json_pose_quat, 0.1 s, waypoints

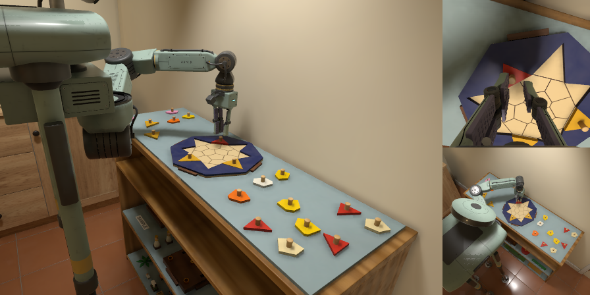R 652 100 72, 0 0 -100, 28 -96 0, 22. Base. Camera 71 -745 457, 52 75 -41, 84 -55 5
{"arm": {"position": [0.652, 0.100, 0.072], "rotation": [0.001, -0.990, -0.141, 0.002], "gripper": 0.022}, "base": [0.000, 0.000, 0.000]}

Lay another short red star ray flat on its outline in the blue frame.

{"arm": {"position": [0.647, 0.065, 0.083], "rotation": [0.001, -0.991, -0.135, 0.002], "gripper": 0.026}}
